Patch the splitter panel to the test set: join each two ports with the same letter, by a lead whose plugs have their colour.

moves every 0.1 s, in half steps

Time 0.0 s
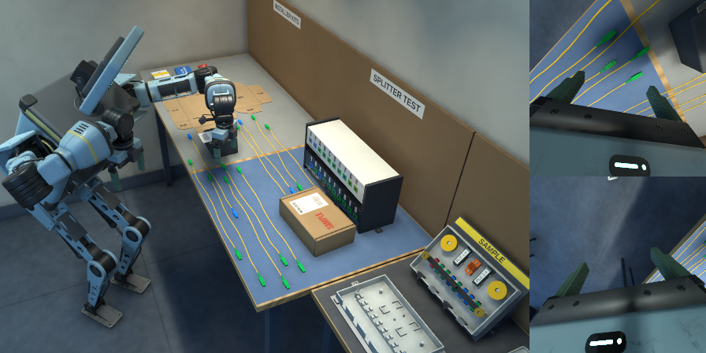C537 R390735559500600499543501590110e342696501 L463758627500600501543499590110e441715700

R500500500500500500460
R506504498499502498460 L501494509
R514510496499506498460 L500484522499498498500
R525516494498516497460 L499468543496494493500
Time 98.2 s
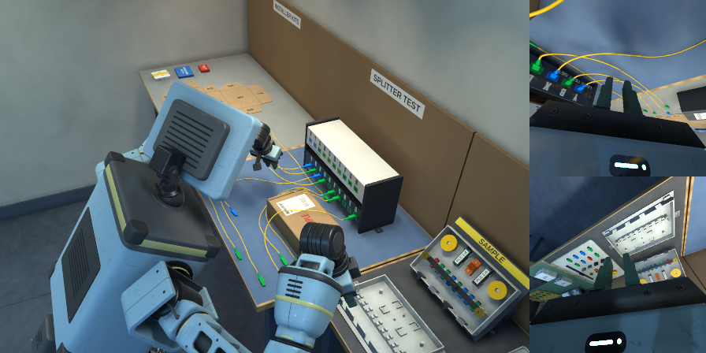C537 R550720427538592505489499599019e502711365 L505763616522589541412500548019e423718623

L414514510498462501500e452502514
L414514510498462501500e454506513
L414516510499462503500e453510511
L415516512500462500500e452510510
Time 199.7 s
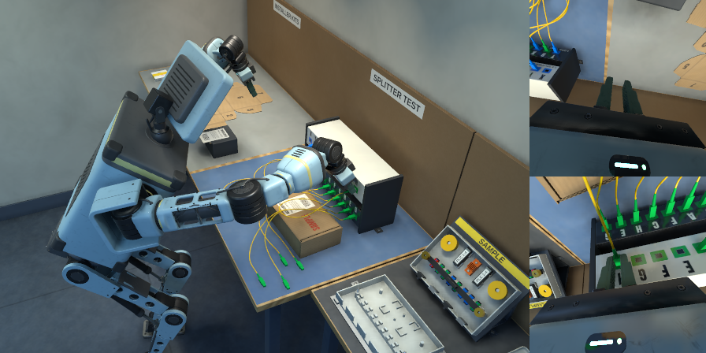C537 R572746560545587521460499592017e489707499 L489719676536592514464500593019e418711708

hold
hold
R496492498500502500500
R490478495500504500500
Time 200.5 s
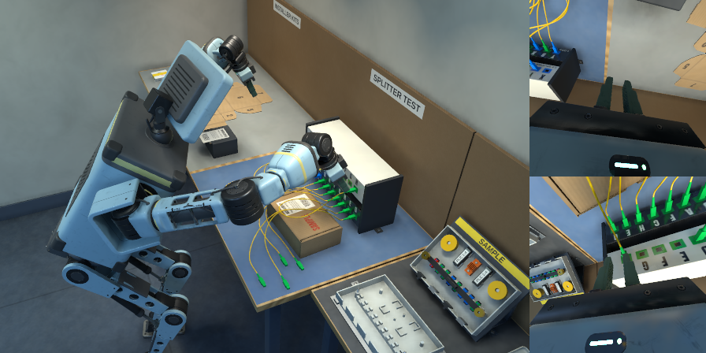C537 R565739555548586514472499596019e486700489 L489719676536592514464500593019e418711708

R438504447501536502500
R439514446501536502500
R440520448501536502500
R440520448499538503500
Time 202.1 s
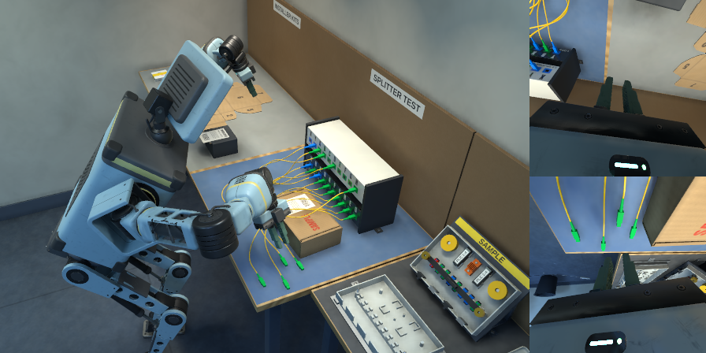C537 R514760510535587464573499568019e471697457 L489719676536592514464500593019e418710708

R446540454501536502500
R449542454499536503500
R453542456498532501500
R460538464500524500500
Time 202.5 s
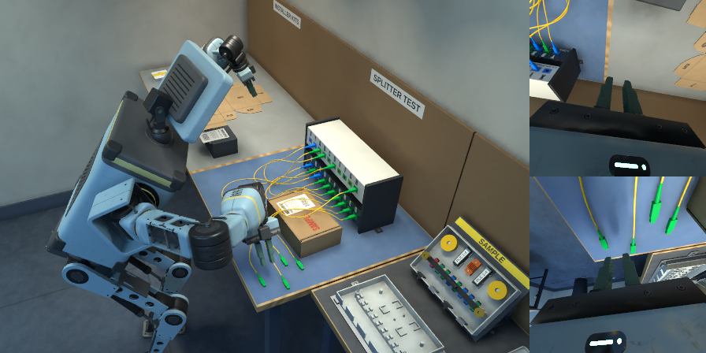C537 R502770498522587455590500544019e469702452 L489719676536592514464500593019e418710708

R470530476500514500500
R485520488
R495510496501502502500
R499504498
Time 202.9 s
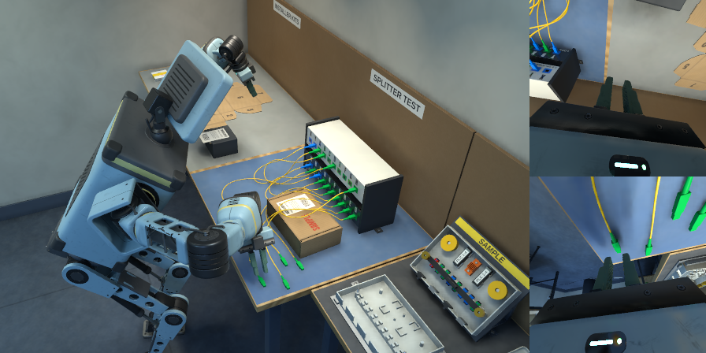C537 R498775495519587454593500538019e468705449 L489719676536592514464500593019e418710708

R500502500500500500500
hold
R500500500
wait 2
R501510502500496500500
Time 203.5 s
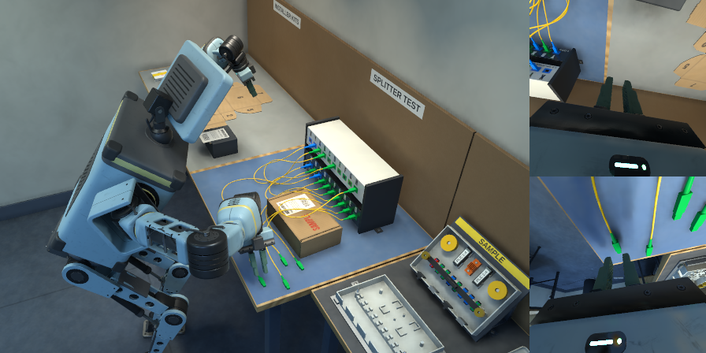C537 R498775494519587454593500538019e468705449 L489719676536592514464500593019e418710708

R502520503498492501500
R499528503498490501500
R500528500500490500500e504506507
R500526500500494500500e504504502
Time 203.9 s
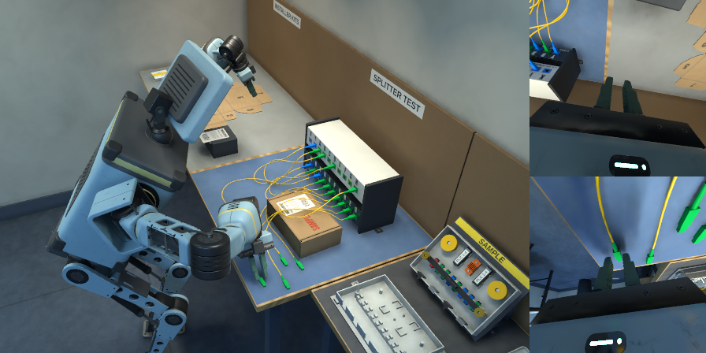C537 R498779495521586454590501543019e469707449 L489719676536592514464500593019e418711708

R500518500
R500512500
R500506500
R500502500
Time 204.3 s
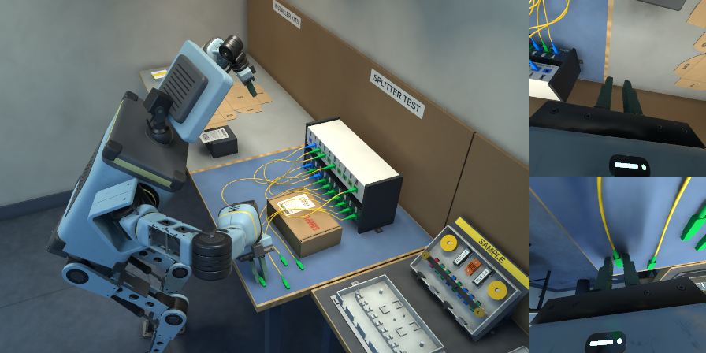C537 R498783495522586455590501544019e469708450 L489719676536592514464500593019e418711708

R500502500500500500481
hold
hold
hold
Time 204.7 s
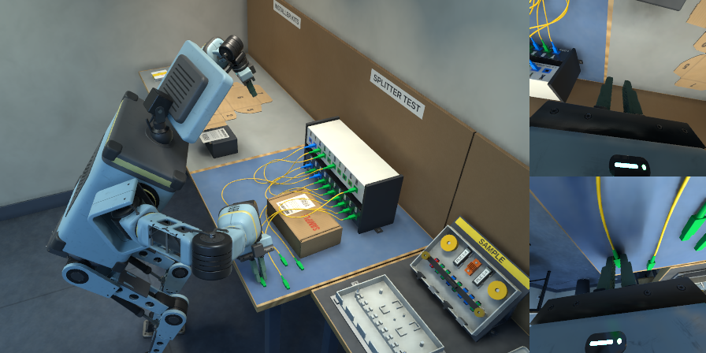C537 R498783495522586455590500544011e470708450 L489719676536592514464500593019e418711708

hold
hold
R508490512
R519476526500496500500
R531458544500482500500
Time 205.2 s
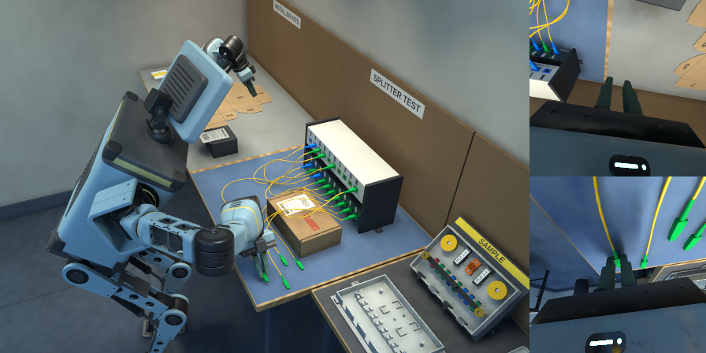C537 R500781498523586455589500545011e471707452 L489719676536592514464500593019e418711708

R537450557500470500500
R541446564502464499500
R542444566502464499500
R542446566500464500500
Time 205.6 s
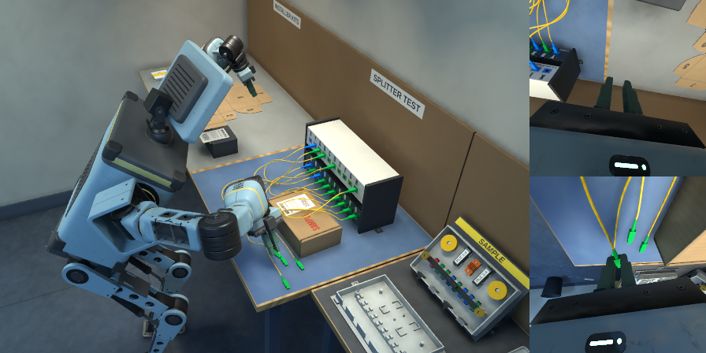C537 R509768513534587463573500568011e474701459 L489719676536592514464500593019e418711708

R542448566500464500500e510468538
R543448567502462499500
R544448569502462499500
R544452569500464500500
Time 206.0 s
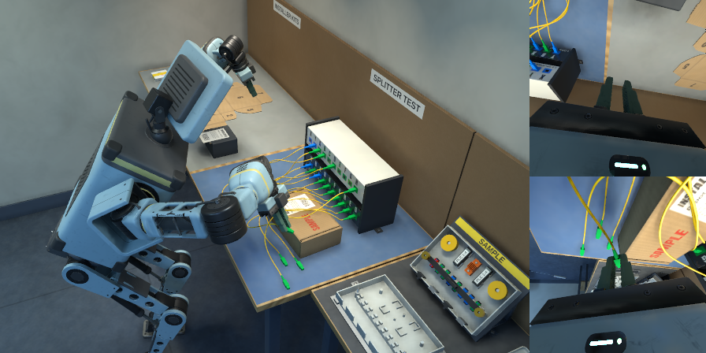C537 R517758525542587473554500584011e476695467 L489719676536592514464500593019e418710708

R544452569500464500500
R544454569502464499500
R547456570502464499500
R547460570502462499500
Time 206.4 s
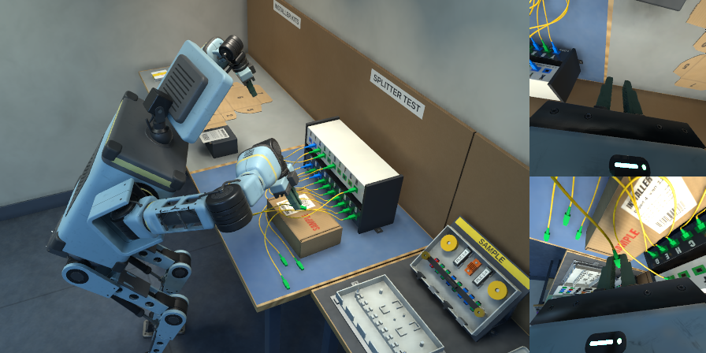C537 R528747543547587487526500596011e479693475 L489719676536592514464500593019e418710708

R546460572502462499500e511492543
R547464574499464498500e511494547
R549466576499464498500e513500551
R550474575500464500500e515506552
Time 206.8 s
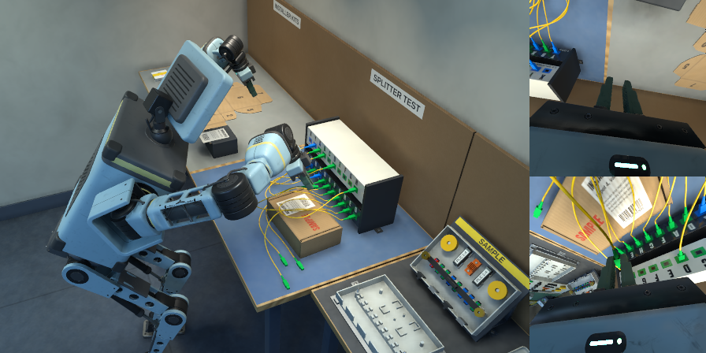C537 R539739559549587501499500600011e482692486 L489719676536592514464500593019e418710708

R550478575502464499500
R551492576502462499500
R552504574501464497500
R547520562499468498500
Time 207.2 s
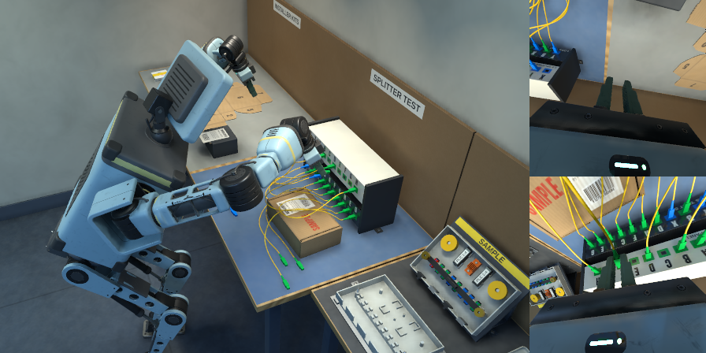C537 R548738573547587513475499597011e485696499 L489719676536592514464500593019e418710708

R540532551500472500500
R532534534500480500500
R522530519
R513518509
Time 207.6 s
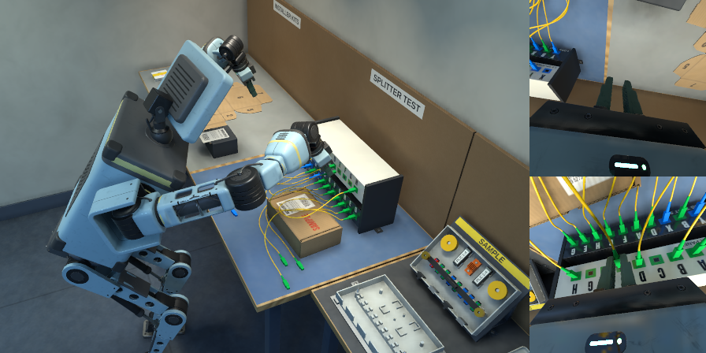C537 R556745582544587520461499592011e488703507 L489719676536592514464500593019e418710708

R507508503
R504502502500498500500
hold
hold
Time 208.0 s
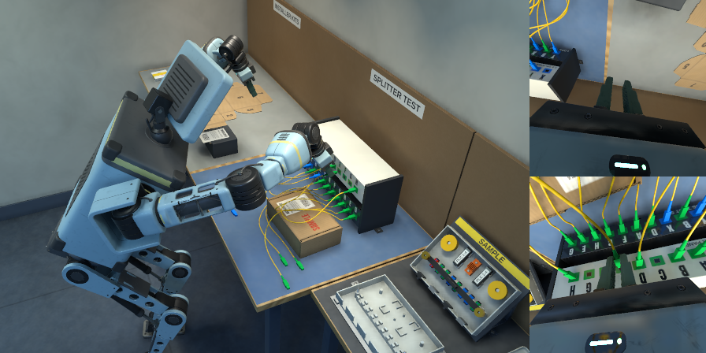C537 R557745582544587520460499592011e488704508 L489719676536592514464500593019e418710708

hold
hold
hold
hold
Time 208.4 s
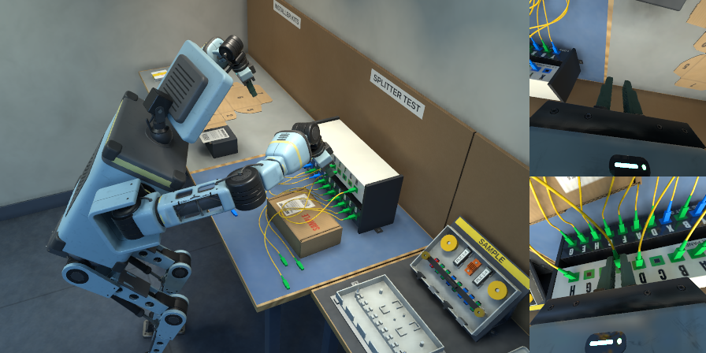C537 R556745582544587520460499592011e488704508 L489719676536592514464500593019e418710708

hold
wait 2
R504500502
R508500505502500499500
R510500505
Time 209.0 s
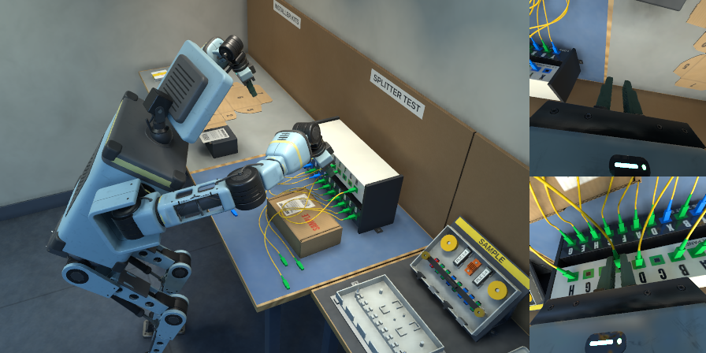C537 R557745583544587521460499592011e488704509 L489719676536592514464500593019e418710708

R512500504
R510500505
R512500507
R515498505
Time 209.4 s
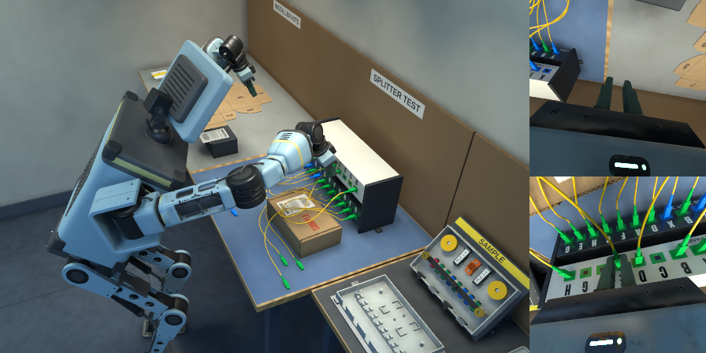C537 R559746584544587521460498592011e488705512 L489719676536592514464500593019e418710708

R517498504
R519500504
R522500505
hold
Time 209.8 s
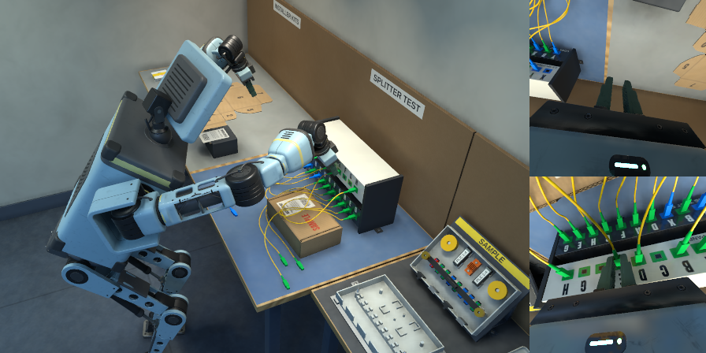C537 R561745584543588521460498592011e488706515 L488719676536592514464500593019e418710708

hold
hold
R510500501
R506500501
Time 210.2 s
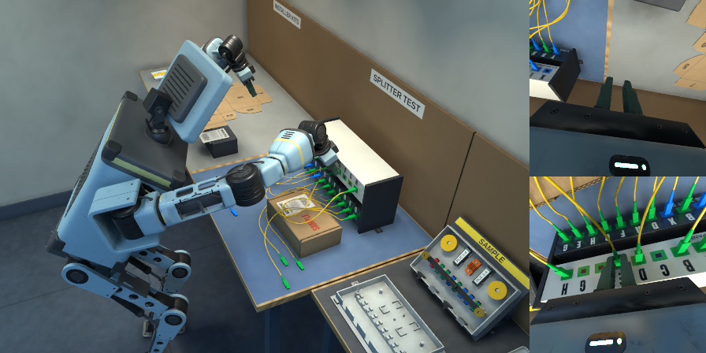C537 R561746585543588521460498592011e488706515 L489719676536592514464500593019e418710708

R503500501
R500500500
R497500499
hold
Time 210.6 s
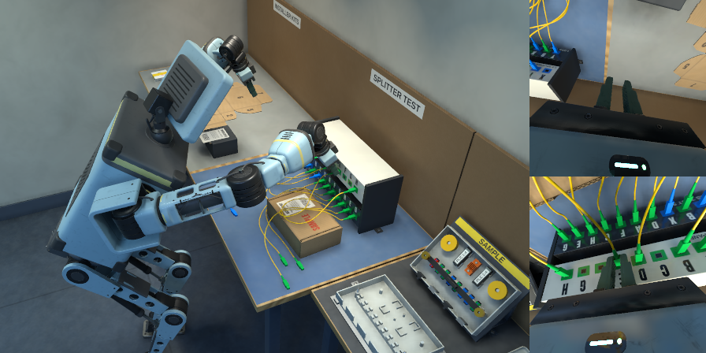C537 R561746585545587521460498592011e488706514 L489719676536592514464500593019e418710708

hold
R498500501500500500510
R497500499500500500508
hold
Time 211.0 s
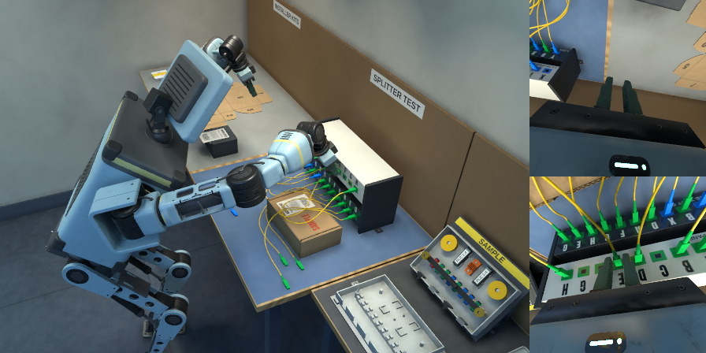C537 R561746584545587521460498592019e488706513 L489719676536592514464500593019e418710708

hold
R500498500
R491488494500502500500
R479474485500506500500
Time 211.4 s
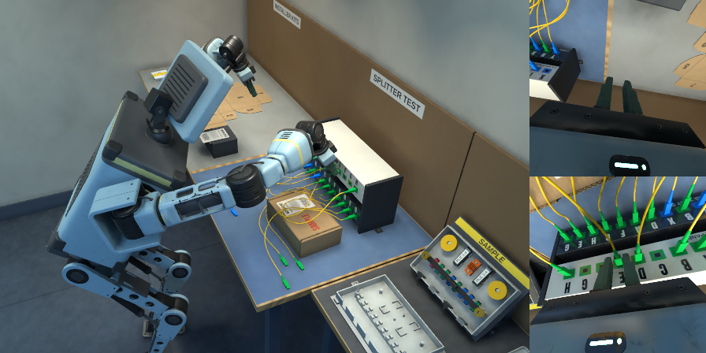C537 R559744583545587520461498592019e488705512 L489719676536592514464500593019e418710708

R465466468500518500500
R456466450500528500500
R452478436501534502500
R455490429499536503500
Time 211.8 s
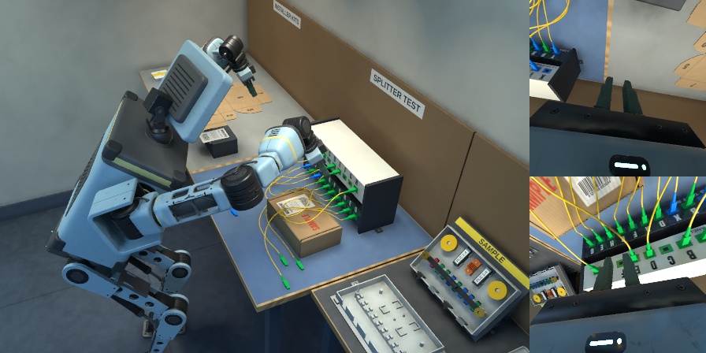C537 R550738572548587511482498598019e486697501 L489719676536592514464500593019e418710708

R457500425498538501500e483470444
R459506424500538500500e484476446
R460512423501536502500e483482444
R462516422499536503500
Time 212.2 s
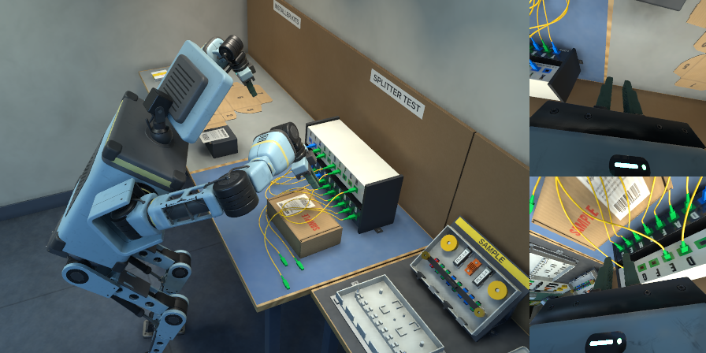C537 R541739555550587497509498600019e482692489 L489719676536592514464500593019e418711708

R463522424498536501500
R466524424498536501500
R468526423501536502500
R468528423501538502500
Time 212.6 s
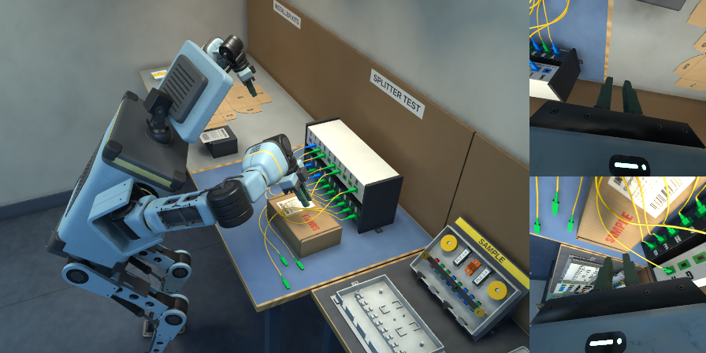C537 R534745539547587483536499593019e479691478 L489719676536592514464500593019e418711708

R468530423498538501500
R469532425498536501500
R470534427498536501500e485506462
R470536427498536501500e486508464
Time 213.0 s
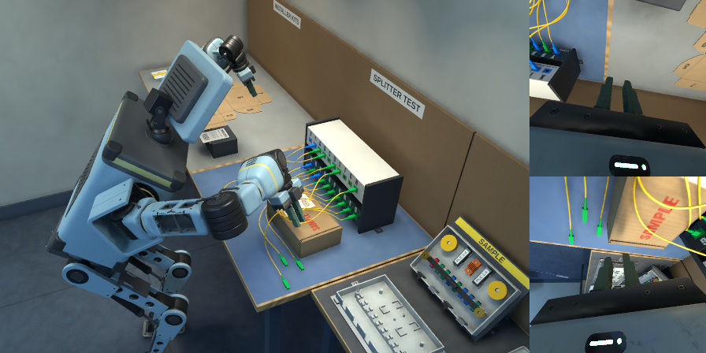C537 R528751524541587472558499582019e476693469 L489719676536592514464500593019e418711708

R472536427500536500500e486512464
R472540427501536502500
R472544427499536503500
R474544429498536501500
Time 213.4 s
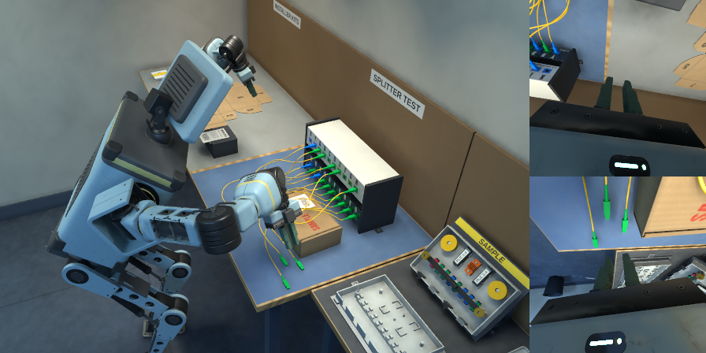C537 R521761507530587461580500561019e473697461 L489719676536592514464500593019e418711708

R474548434500536500500
R477550439500536500500
R482552450498528501500
R487546461498520501500e494516483
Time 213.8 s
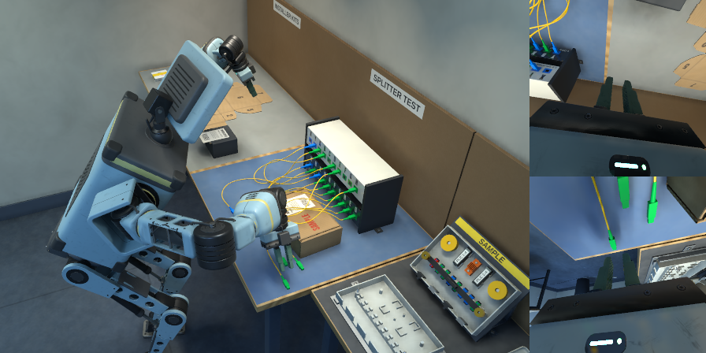C537 R517772494520587454591500540019e471703454 L489719676536592514464500593019e418711708

R493532478500510500500
R497516492
R499508498
hold
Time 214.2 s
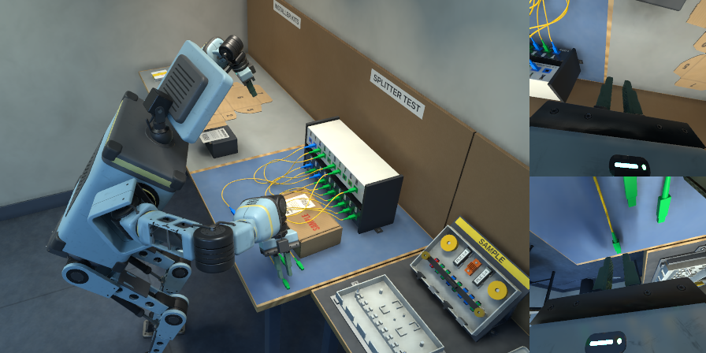C537 R516775492519587454593500538019e471705453 L489719676536592514464500593019e418711708

hold
hold
R500510504
R500522504
R502528503
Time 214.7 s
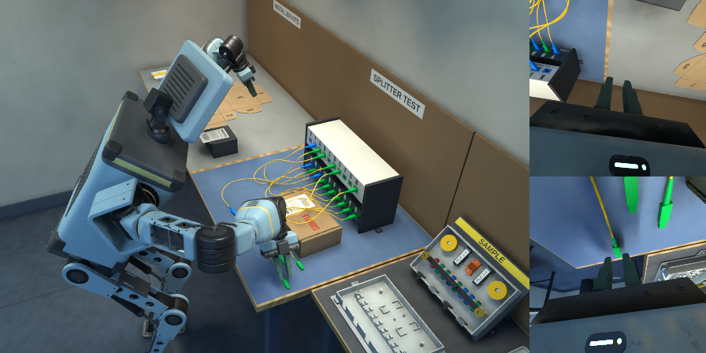C537 R516778493519587454593500538019e472706453 L489719676536592514464500593019e418711708

R501530502
R500526500
R500522500
R500512500
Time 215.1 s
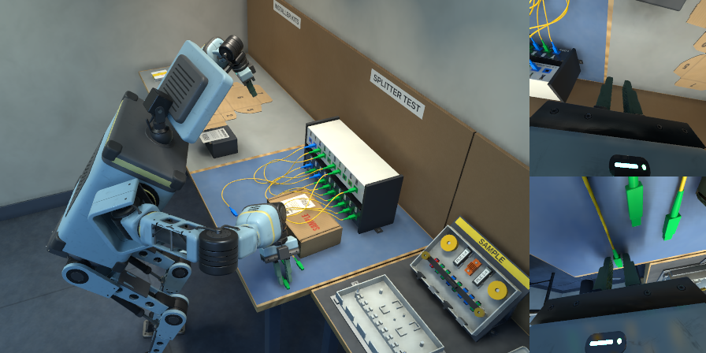C537 R516783493519587454593500538019e473709454 L489719676536592514464500593019e418711708

R500506500
R500506500500500500481
hold
hold
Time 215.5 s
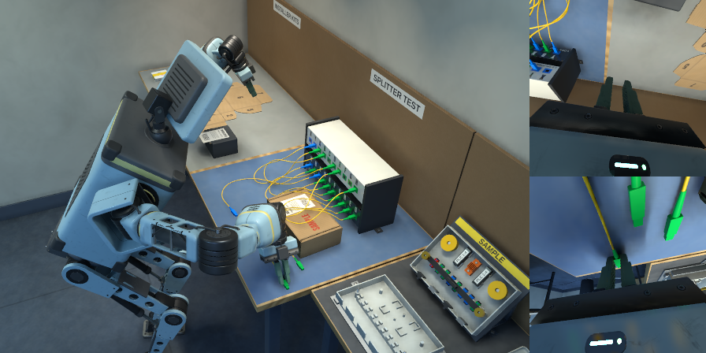C537 R516783493519586453593500538011e473709454 L489719676536592514464500593019e418710708

hold
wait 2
R504486507500496500500
R509466513500492500500
R514448526500482500500
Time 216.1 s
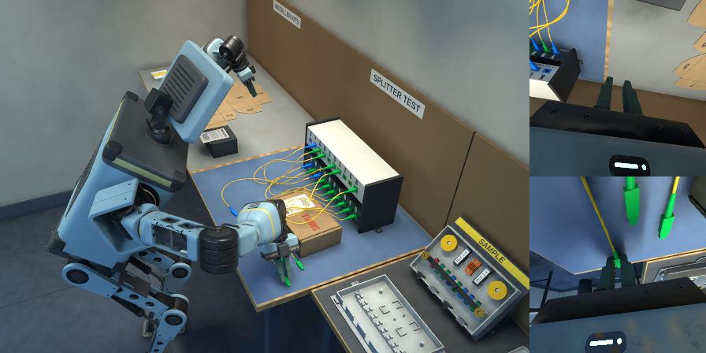C537 R517780494520586454592500540011e473707455 L489719676536592514464500593019e418711708

R519442540500470500500
R524442549500464500500e502468518
R527446554502462499500e501464521
R530448554502462499500e504474521
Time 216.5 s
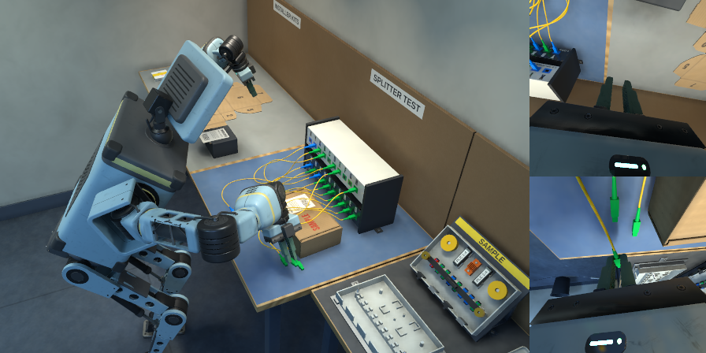C537 R522767504531587461579500562011e473700458 L489719676536592514464500593019e418710708

R529450557500462500500e505476523
R531454559500462500500
R533456559502462499500
R533458559502462499500
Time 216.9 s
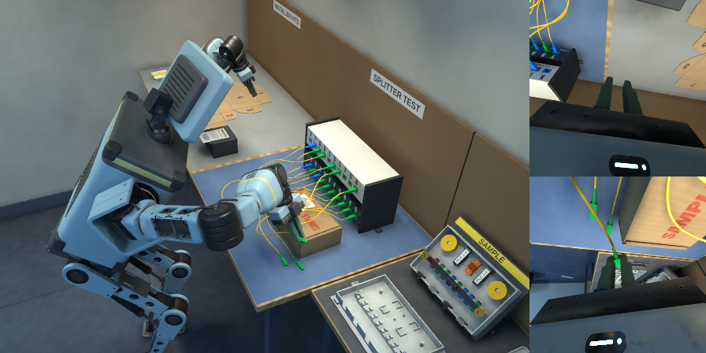C537 R527758515540587470561500579011e475696463 L489719676536592514464500593019e418711708

R533460559500462500500
R535462563500462500500
R535464563500462500500
R537468562500462500500
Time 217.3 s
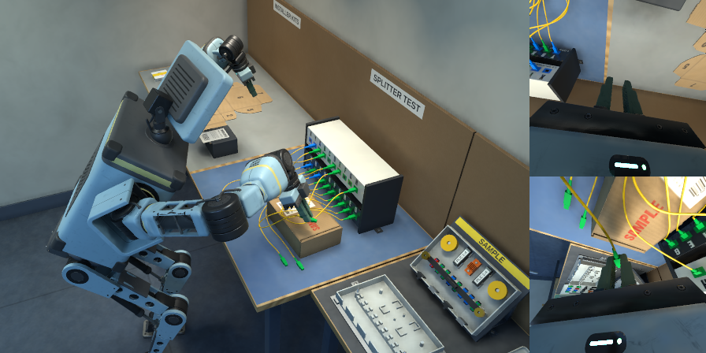C537 R535750529546587483536500593011e477694470 L489719676536592514464500593019e418711708

R538470563502462499500
R541472564502462499500
R541476564500462500500e513496539
R544480565500462500500
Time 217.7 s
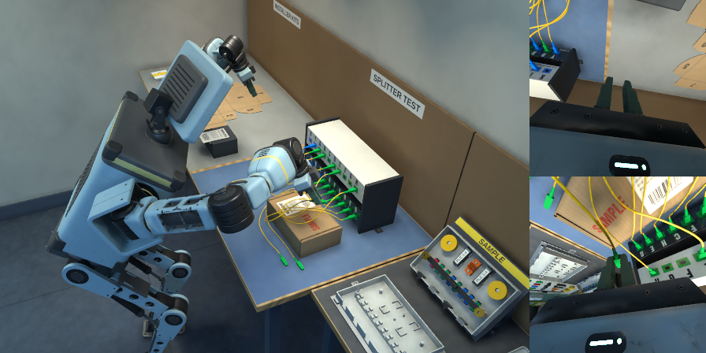C537 R544743544549587499504499600011e480694478 L489719676536592514464500593019e418710708

R545486564502462499500
R547494562502462499500
R548500560499462498500
R546510554499466498500
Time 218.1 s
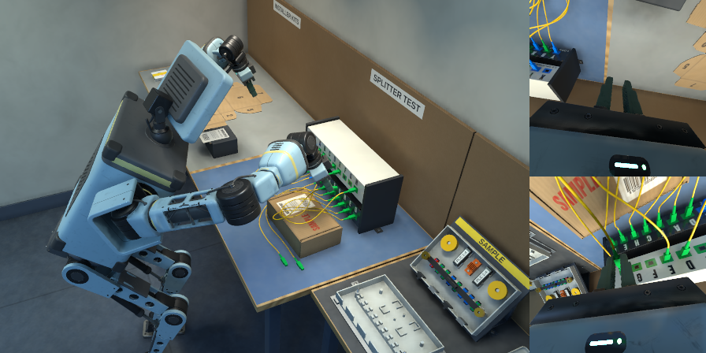C537 R553741556547587511479499598011e485698488 L489719676536592514464500593019e418710708

R544518543500472500500
R536520530500480500500
R529516519501488497500
R518508510
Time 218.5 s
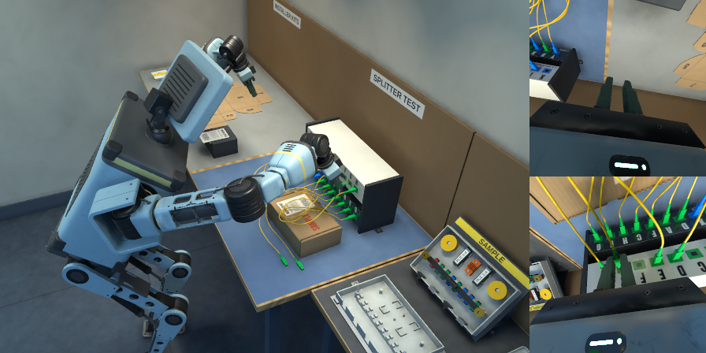C537 R562745565544587520461499592011e488703496 L489719676536592514464500593019e418710708

R509504504
R503500501500500500500
R501500502
hold
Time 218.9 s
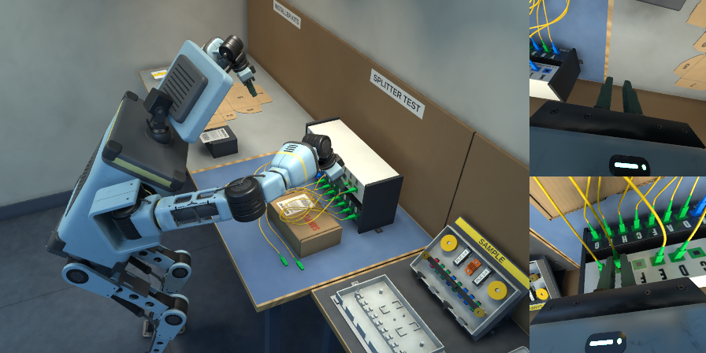C537 R564745566545587521460499592011e488704497 L489719676536592514464500593019e418710708

hold
hold
R504500502498500501500
R507500507
